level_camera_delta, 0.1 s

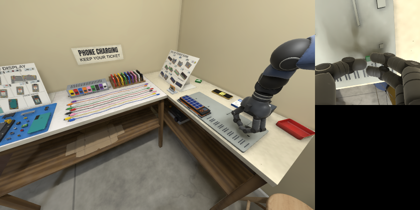R 434 427 374, 2 100 -1, 26 -2 -96, 1, tips 0 -13 158, 15 14 161, -15 8 158. Camera 476, 0 60 80, 100 1 0

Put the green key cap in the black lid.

R452498543500499500499t500504498i500494497m500501500
